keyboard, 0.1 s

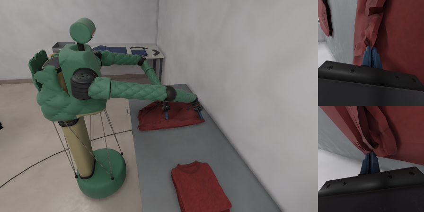R 472 986 1210, 46 77 -45, -7 54 84, 2. L 129 981 1170, 16 67 -72, -14 74 66, 4. Base. Camera 1814, 3 58 81, 100 -5 0

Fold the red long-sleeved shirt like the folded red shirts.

R> r1 w2 x1 L> w3 x1
